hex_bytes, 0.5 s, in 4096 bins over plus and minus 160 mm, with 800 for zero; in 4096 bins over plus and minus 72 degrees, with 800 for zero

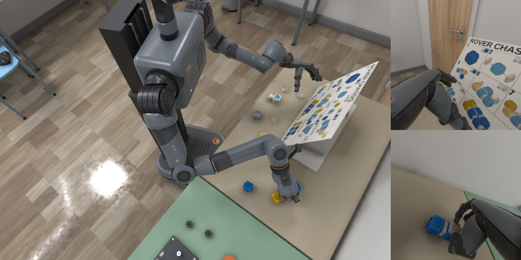R 257 966 250, 6 100 -1, 27 -3 -96, 10, tips 17 27 107, 25 63 109, 6 44 67, -13 42 59. L 412 866 705, 30 74 -60, -90 1 -44, 96, tips 17 13 122, 29 -106 123, 6 -107 125, -18 -107 121. Base. Camera 1003, -9 86 50, 99 11 0

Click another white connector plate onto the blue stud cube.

8047FE7BF800800800FFF8008008008008008008008028168007FC810800800800800800800000800800800800800800800800800800800800800800800
